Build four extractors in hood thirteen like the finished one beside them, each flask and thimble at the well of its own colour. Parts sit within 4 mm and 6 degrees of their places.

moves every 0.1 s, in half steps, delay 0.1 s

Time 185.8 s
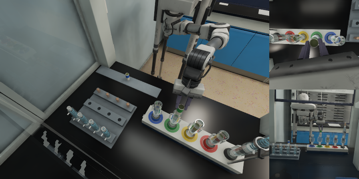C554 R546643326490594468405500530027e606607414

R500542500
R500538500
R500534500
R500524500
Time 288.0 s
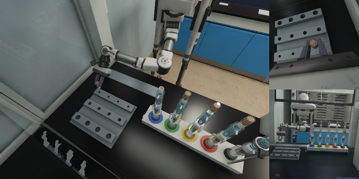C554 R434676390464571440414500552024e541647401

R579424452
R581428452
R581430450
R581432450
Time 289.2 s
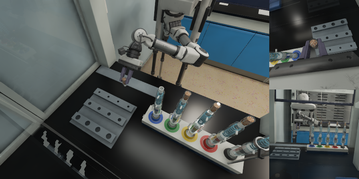C554 R484633359464571440414500552024e586632401

R583432452500500500500
R585432452
R585434450
R585434450
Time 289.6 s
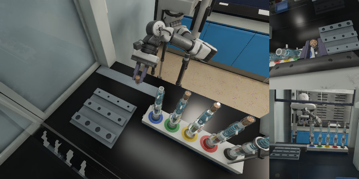C554 R502619349464571440414500552024e596627405

R585438452
R579448456
R571462462
R551482471
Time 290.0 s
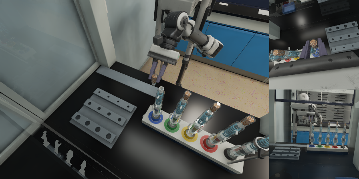C554 R520608339464571440414500552024e602623408

R535498479
R516504488500502500500
hold
hold
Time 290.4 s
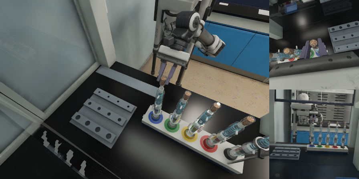C554 R523608337463571440415500552024e604623409

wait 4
R498500502
hold
hold
hold
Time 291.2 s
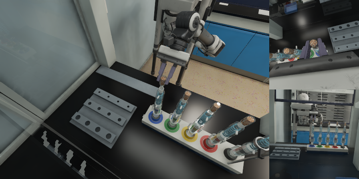C554 R522608338463571440415500552024e603623409

R502510500
R502520500
R502528500
R500530500
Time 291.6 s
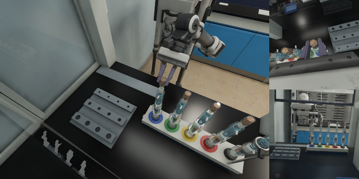C554 R523612338463571440415500552024e605626409

R500528500e502524498
R500520500
R500512500
R500504500
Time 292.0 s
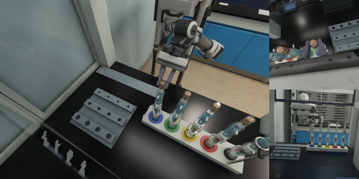C554 R523616338463571440415500552024e605630409

hold
hold
R500502500500500500522
hold
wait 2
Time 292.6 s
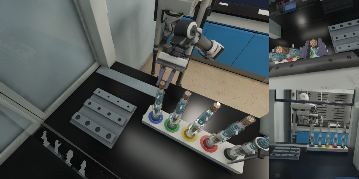C554 R523616338463571440415500552045e605630409

hold
R500498500
hold
hold
hold
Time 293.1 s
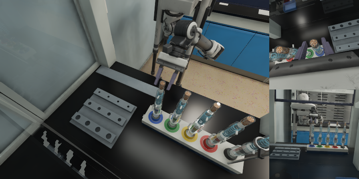C554 R523616338463571440415500552046e605630409

R506498510
R513496522
R523492537
R529492547500500500524
R525510543
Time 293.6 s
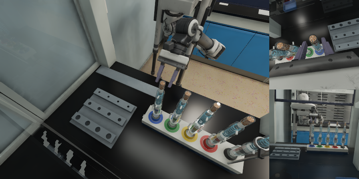C554 R526615343463571440415500552046e610630412

R519530535
R521544537
R529540549
R540528563
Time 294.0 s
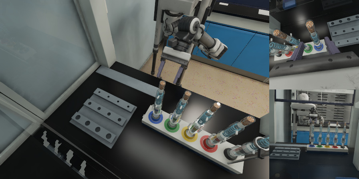C554 R531621351463571440415500552070e617637416

R542514569
R533508555
R521506535
R510504516
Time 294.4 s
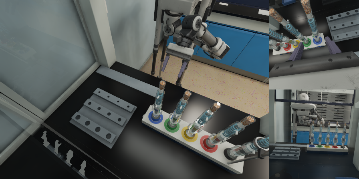C554 R538624363463570439415500552070e624641423

hold
R500500500
hold
hold
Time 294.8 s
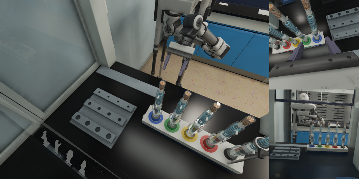C554 R539624365463571440415500552070e625641423

hold
hold
hold
hold
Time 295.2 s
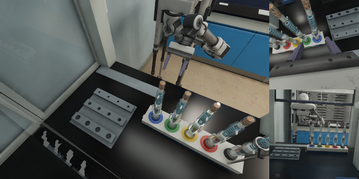C554 R539624365463571440415500552070e625641423

hold
hold
hold
hold
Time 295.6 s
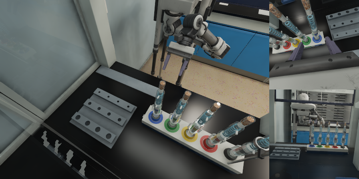C554 R539624365463571440415500552070e625641423

done
